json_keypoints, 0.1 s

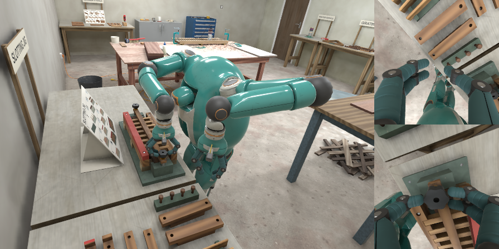R 329 226 121, 1 0 -100, 96 -26 1, 37, tips 0 -28 129, 12 25 131, -12 26 131. L 259 470 213, 0 0 -100, 76 -65 0, 25, tips 0 22 146, 12 -21 147, -12 -21 146. Base. Camera 594 937 721, -40 -77 -51, -91 42 8
{"right": {"points": [328.2, 226.5, 241.2, 301.7, 233.9, 121.0, 356.6, 219.0, 121.4], "thumb": [0.0, -28.5, 129.4], "index": [11.5, 25.1, 130.7], "middle": [-11.5, 25.7, 130.8]}, "left": {"points": [259.2, 469.3, 332.9, 276.1, 454.8, 212.8, 241.5, 484.2, 213.0], "thumb": [0.0, 21.6, 145.5], "index": [11.5, -21.0, 146.9], "middle": [-11.5, -20.7, 146.4]}, "base": [0.0, 0.0, 0.000]}

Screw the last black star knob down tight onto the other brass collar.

{"right": {"points": [328.2, 226.4, 256.1, 297.5, 235.0, 135.9, 360.7, 217.9, 136.4], "thumb": [0.0, -32.1, 129.9], "index": [11.5, 28.9, 130.7], "middle": [-11.5, 29.6, 130.8]}, "left": {"points": [259.1, 469.3, 333.2, 276.0, 454.8, 213.1, 241.5, 484.2, 213.3], "thumb": [0.0, 21.5, 145.1], "index": [11.5, -20.9, 147.0], "middle": [-11.5, -20.3, 146.3]}, "base": [-0.1, 0.2, 0.000]}
